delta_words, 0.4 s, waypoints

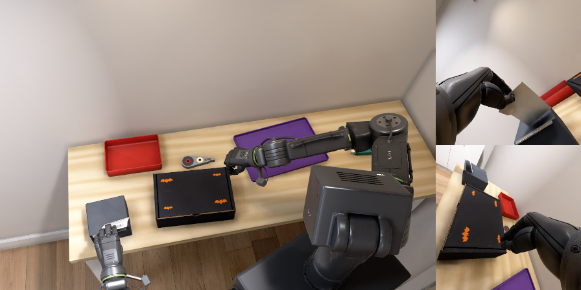R 92 1101 629, -10 99 4, -92 -10 39, 0, tips 12 34 105, 18 42 105, 3 41 105, -10 43 102, -23 44 92. L -242 1089 428, -21 56 80, 14 83 -54, 0, tips 12 -37 103, 15 -44 105, 4 -44 105, -10 -39 101, -23 -41 92. Base. Camera 2054, 4 83 55, 100 -4 0

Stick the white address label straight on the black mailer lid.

R right 0t501504499i500497499m500499499r500500500 L right 85 up 22 away 64 tipaway 1 cw 5t503483492i501513494m500505497r500501500l500500500 B500500500
